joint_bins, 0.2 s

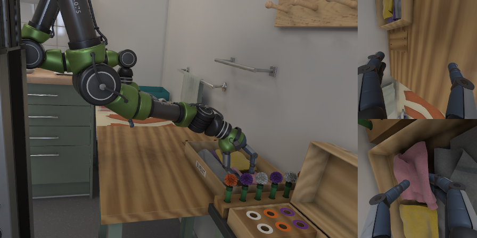R joints -16 9 69 -66 -31 -118, 642 -162 51, 41 -26 -87, -90 4 -44, 30, tips 0 -24 146, 12 23 146, -12 23 147. L joints 9 -30 126 8 -98 -15, 359 212 134, 63 -17 -75, -76 0 -64, 126, tips 0 75 145, 12 -74 147, -12 -74 147. Torso joints 728. Camera 199 -919 455, 25 93 -28, 97 -23 10

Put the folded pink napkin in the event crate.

128 125 134 132 126 123 75 128 126 128 128 130 128 128 129 128 128 128 128 128 128 128 255 128 128 128 128 128 128 128 128 128 128
